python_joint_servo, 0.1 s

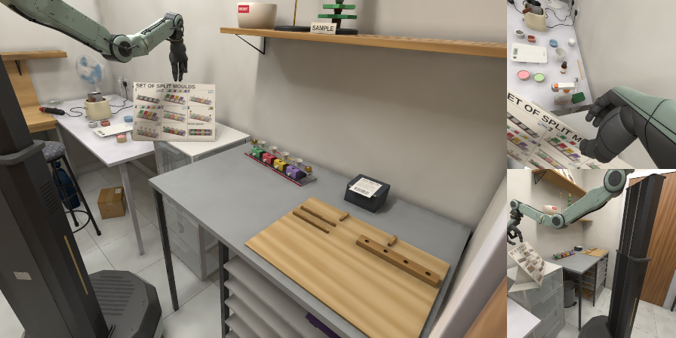R joints 28 52 60 9 -98 -27, 716 -289 314, -34 0 -94, 94 4 -34, 37, tips 20 28 148, 31 84 150, 8 84 150, -13 48 80. Torso joints 838. Base. Camera -761 -718 594, 88 1 -48, 2 -100 3
arm.servo_j([0.480, 0.915, 1.049, 0.157, -1.705, -0.472])
arm.gripper.move(0.037)
arm.move_thumb(0.020, 0.028, 0.148)
arm.move_index(0.031, 0.084, 0.150)
arm.move_middle(0.008, 0.084, 0.150)
arm.move_ring(-0.013, 0.048, 0.080)
torso.move(0.838)
base.move(0.000, 0.000, 0.000)

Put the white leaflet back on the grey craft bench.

arm.servo_j([0.479, 0.919, 1.043, 0.145, -1.701, -0.476])
arm.move_index(0.030, 0.084, 0.150)
